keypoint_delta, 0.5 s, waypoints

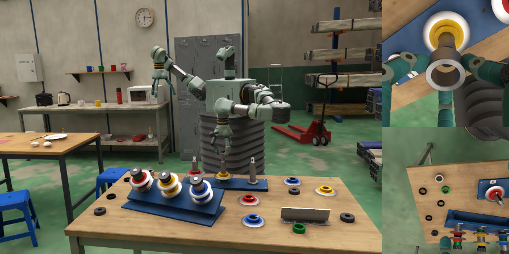R -191 185 1819, 0 100 0, 70 0 -71, 142, tips 0 -82 147, 71 41 147, -71 41 147. L 147 466 1475, 0 100 0, -97 0 23, 38, tips 0 28 146, 23 -14 146, -23 -13 146. Base. Camera 647, -1 21 98, 100 5 0

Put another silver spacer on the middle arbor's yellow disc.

R500500500 L500518500514500497486500503t500481492i477514488m523513488 B500500500
